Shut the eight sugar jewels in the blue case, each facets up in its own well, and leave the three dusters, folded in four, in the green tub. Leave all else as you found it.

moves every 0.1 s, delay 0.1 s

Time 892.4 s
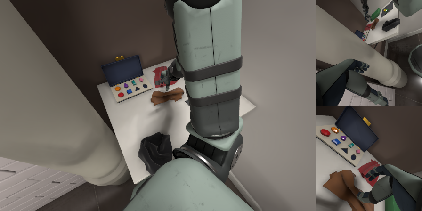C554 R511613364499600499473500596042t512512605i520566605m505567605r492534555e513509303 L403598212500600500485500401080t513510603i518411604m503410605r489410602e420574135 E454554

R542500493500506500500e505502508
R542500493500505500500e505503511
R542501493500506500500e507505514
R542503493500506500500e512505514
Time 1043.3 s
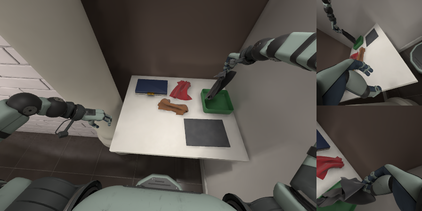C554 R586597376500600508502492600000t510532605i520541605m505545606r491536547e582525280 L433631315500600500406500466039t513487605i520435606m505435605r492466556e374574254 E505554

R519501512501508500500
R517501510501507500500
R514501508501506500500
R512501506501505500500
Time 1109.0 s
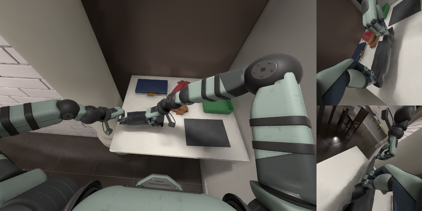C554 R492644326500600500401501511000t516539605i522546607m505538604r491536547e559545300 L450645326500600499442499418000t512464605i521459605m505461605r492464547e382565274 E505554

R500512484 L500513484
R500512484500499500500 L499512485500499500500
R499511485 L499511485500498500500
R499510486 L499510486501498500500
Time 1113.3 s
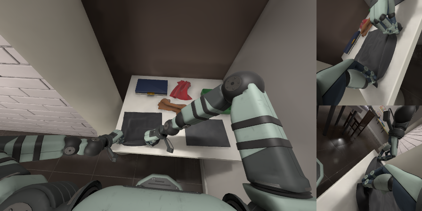C554 R490665306500600500400500506000t515540605i522548607m504539604r492535548e554559305 L448665307500600499460500408000t512463604i520459605m504460605r492464548e378577269 E505554

Rt498471500i498518498m501528501r500500506 Lt501520501i500481500m501485500
Rt498473500i498514499m501520500r500499504 Lt500517501m501487499r500501504
Rt499487499i499506499m500509499 Lt500507500i499496499m500494500r500501503
Rt499496500m500502500 Lt500501500
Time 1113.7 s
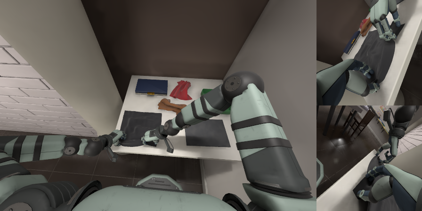C554 R490665306500600500400500506042t513512605i520567605m505568605r492534555e554559305 L448665307500600499460500408028t513481605i520440605m505441605r492466554e379577269 E505554

hold
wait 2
R502500499 L500500498
R503500498 L500500497
R504500498 L500500496
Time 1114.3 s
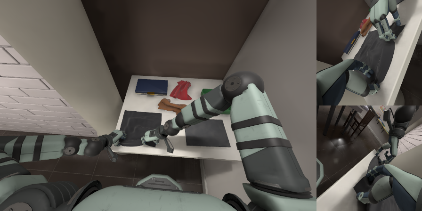C554 R490665306500600500400500506045t512511605i520568605m505568605r492534555e554559305 L448665306500600500460500408028t513481605i520440605m505440605r492466555e378577269 E505554

R504500499 L499500496
R504500499 L499500496
R504500498 L500500496
R504500498 L500500497501500500500
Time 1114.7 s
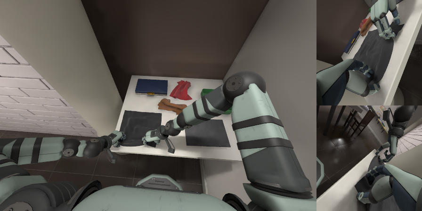C554 R491666306500600500400500506045t512511605i520568605m505568605r492534555e555559305 L447666305500600499460500408028t513481605i520440605m505440605r492466555e378578267 E505554

R504501499 L499500497
R504500499m500499500 L499500496
R505500498 L500500496
R504500498 L500500496
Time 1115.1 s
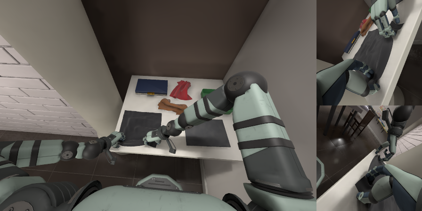C554 R493666306500600500400500506044t512511605i520568605m505568605r492534555e556559305 L447666304500600500460500408028t513481605i520440605m505440605r492466555e377578266 E505554

R504500499 L500500497
R504500499500500501500 L499500497
R504500498 L499500497
R504500498
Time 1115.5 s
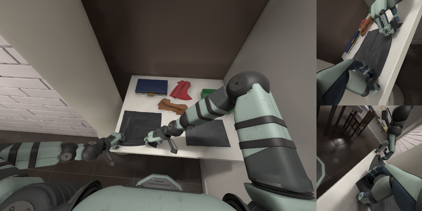C554 R494666306500600500400500506044t512511605i520568605m505567605r492534555e558559305 L447666303500600500460500408028t513481605i520440605m505440605r492466555e377579264 E505554

R504501499
R504500499500501500500t501499499
R504500498
R503500499
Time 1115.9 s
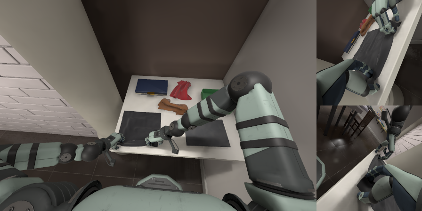C554 R496666305500600500400500506043t512512604i520568605m505567605r492534555e559559305 L446666303500600500460500408028t513481605i520440605m505440605r492466555e377579264 E505554

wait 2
Rt500500501 Lm500500499
Lt500502500i500499500m500499499
R501498499m500501500 L501498499m500499500
R501496499 L501496498
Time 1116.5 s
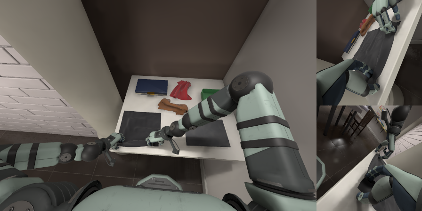C554 R496666305499600500400499506044t513511604i520568605m505567605r492534555e559559305 L446666303500600500460500408028t513481604i520440605m505440605r492466555e377579264 E505554

R500492499 L501492498
R500489499 L501489498
R501488499m500499500 L501488498
R501488499 L501489497t500499500
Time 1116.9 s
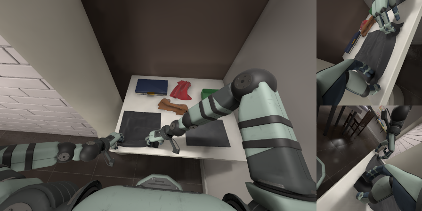C554 R496663305499600500400499506045t513511605i520568605m505568605r492534555e559556304 L446663303500600500460500408030t512482605i520439605m505439605r492466555e376578261 E505554

R501488499 L501492498
R501488499
hold
hold
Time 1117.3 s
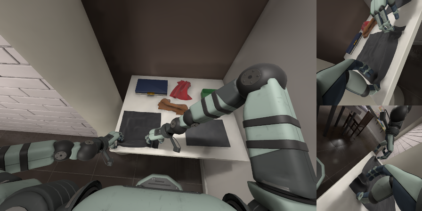C554 R496658305499600500400499507044t513511605i520568605m505567605r492534555e560551303 L446660302500600500460500408030t513482605i520439605m505439605r492466555e375578258 E505554

R501499499
hold
Rt500501499i500498500m500498500
R501500500500503500500t500505499i500495500m500495500 L500499501
R501500502500507500500t500505500 L500498504500499500500
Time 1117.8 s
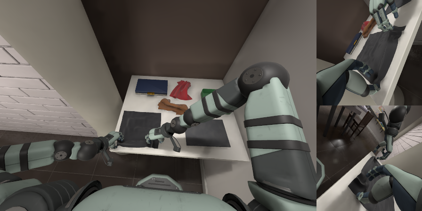C554 R496657305499600500400499507044t513511605i520568605m505567605r492534555e560551303 L446660302500600500460500408030t513482605i520439605m505439605r492466555e375578259 E505554

R501499505500511500500t500504500i500495500m500495500 L501498507500498500500
R501499507500515500500t500500501i500501500m500499500 L500498508500498501500
R502499507500516500500t500508499i499497500m500496499r500500499 L500497509
R502499506500516500500t499500500i500500501m500499500r500500501 L500497509500498500500
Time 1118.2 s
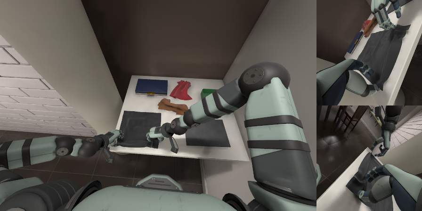C554 R496657308500600500403500523034t513516604i520563605m505561605r492534555e560551303 L446659305500600500462500407030t513482605i520439605m505439605r492466555e376576262 E505554

R501499507500516500500t500502500i500499500m500499500r500500501 L500497509
R501499507500516500500t501509498i500495499m500496499r500500499 L500497509500498500500
R502500507500516500500t500500501i500499500m500501500r500501500 L500497509500498500500
R502500507501516500500t500498501 L500497509500498500500
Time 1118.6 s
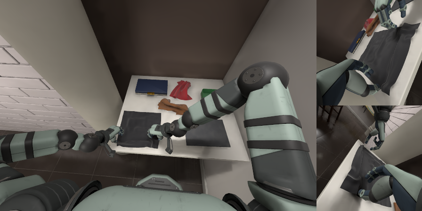C554 R496657311500600499411500546027t513520604i520561605m505559605r492534555e559551303 L446658310500600500465500406030t513482605i520439605m505439605r492466555e377574266 E505554

R501499506500516500500t499495501r500500501 L500497509500498500500
R501499506500516500500 L500497509501498500500
R502499507500517500500e492501501 L500498509501498500500
R501499506500516500500 L500499509500497500500
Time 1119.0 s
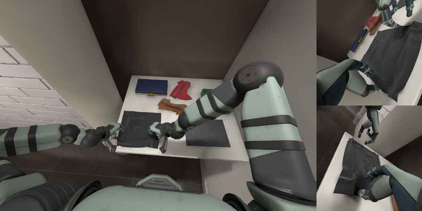C554 R497657315499600500425500566030t513518605i520561605m505561605r492534556e556550303 L445657314500600500468500405030t513482605i520439605m505439605r492466555e378573269 E505554

R502500507500516500500 L500499508
R502500507501516500500 L500499508500498500500
R501499507500516500500 L500499508500497501500
R501499507500516500500 L500498508500497501500
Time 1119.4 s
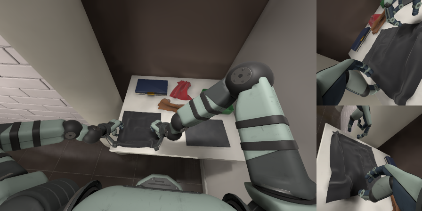C554 R497657318499600500444500583030t512518605i520561605m505561605r492534556e551551303 L445658319500600500471500404030t513482605i520439605m505439605r492466555e380571273 E505554

R502500507500516499500 L500498509500497500500
R501500506500516499500 L500499509500497500500
R501499506500517500500 L500499508500497500500
R502499506500517500500 L500498508501498500500
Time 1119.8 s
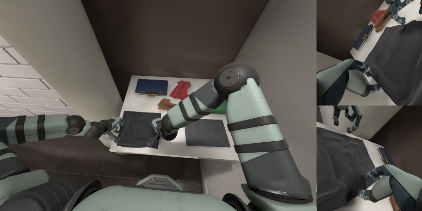C554 R498657321500600500466500594030t512518605i520561605m505561605r492534556e544551303 L445657323500600500475500403030t513482605i520439605m505439605r492466555e383569277 E505554

R502500507500516500500 L500498509501498500500
R501500506500516500500 L500498508500497500500
R501499505500513500500 L500499506
R502499504500509500500 L500499504500499500500
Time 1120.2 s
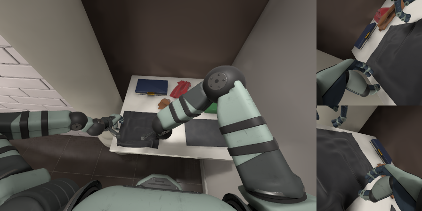C554 R498657325500600500490500600030t512518605i520561605m505561605r492534556e538553302 L444657327500600500479500402030t513482605i520439605m505439605r492466555e384568280 E505554

L501499501
hold
L501499499
R501499499501501500500
